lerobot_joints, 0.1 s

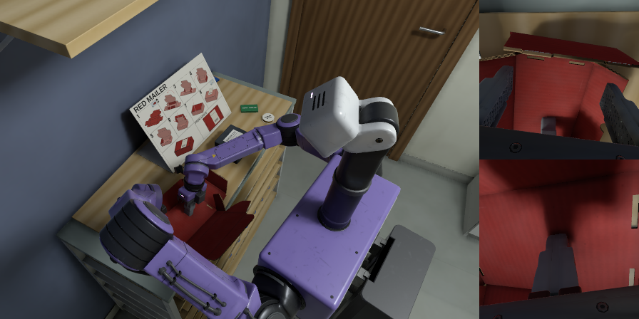R joints 68 23 93 86 54 80 40, 502 11 887, 2 30 -95, -1 -95 -30, 0. L joints 139 13 21 110 128 39 121, 490 161 986, 11 -3 -99, 99 -2 11, 94. Torso joints 823. Base. Camera 3 406 1927, 37 -52 -77, -80 -60 2
{"right_j1.pos": 67.7, "right_j2.pos": 23.2, "right_j3.pos": 93.4, "right_j4.pos": 86.1, "right_j5.pos": 54.5, "right_j6.pos": 79.8, "right_j7.pos": 39.7, "right_grip.pos": 0, "left_j1.pos": 138.7, "left_j2.pos": 13.0, "left_j3.pos": 20.9, "left_j4.pos": 109.6, "left_j5.pos": 127.8, "left_j6.pos": 39.3, "left_j7.pos": 121.0, "left_grip.pos": 100, "t1.pos": 823.3, "forward.pos": 0.0, "left.pos": 0.0, "turn_left.pos": 0.0}

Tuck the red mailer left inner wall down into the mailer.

{"right_j1.pos": 66.7, "right_j2.pos": 22.5, "right_j3.pos": 92.8, "right_j4.pos": 84.5, "right_j5.pos": 54.5, "right_j6.pos": 79.1, "right_j7.pos": 39.3, "right_grip.pos": 0, "left_j1.pos": 137.7, "left_j2.pos": 13.1, "left_j3.pos": 20.9, "left_j4.pos": 109.0, "left_j5.pos": 127.6, "left_j6.pos": 38.7, "left_j7.pos": 120.9, "left_grip.pos": 100, "t1.pos": 822.5, "forward.pos": 0.0, "left.pos": 0.0, "turn_left.pos": 0.0}
